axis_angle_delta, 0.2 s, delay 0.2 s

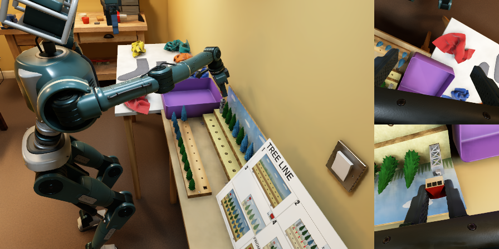R 708 -105 156, 36 -9 -93, 24 97 0, 25. L 269 104 446, 0 0 -100, 0 100 0, 110. Base. Camera 86 -974 758, 35 71 -61, 90 -42 3

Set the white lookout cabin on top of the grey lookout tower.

right position: 0.5 0.5 -1.0; rotation: -0.78 -0.62 0.00 0.5; gripper: 2.3
left position: 0.0 0.0 0.0
base: 0.0 0.0 0.0
